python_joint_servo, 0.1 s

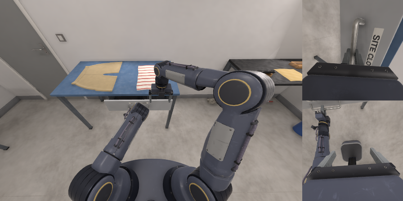R joints -27 33 -2 84 -18 73 32, 481 -62 446, 0 0 -100, 0 -100 0, 110. L joints -23 98 -45 74 7 -34 119, 693 148 78, 84 0 -54, 54 0 84, 14. Torso joints 562. Base. Camera 53 -1 929, 66 -1 -75, -1 -100 0
right.servo_j([-0.472, 0.580, -0.036, 1.461, -0.310, 1.269, 0.558])
right.gripper.move(0.110)
left.servo_j([-0.399, 1.711, -0.778, 1.286, 0.130, -0.599, 2.075])
left.gripper.move(0.014)
torso.move(0.562)
base.move(0.000, 0.000, 0.000)

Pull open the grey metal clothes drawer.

right.servo_j([-0.471, 0.581, -0.037, 1.467, -0.311, 1.261, 0.560])
left.servo_j([-0.449, 1.707, -0.765, 1.429, 0.157, -0.697, 2.077])
left.gripper.move(0.000)
torso.move(0.564)
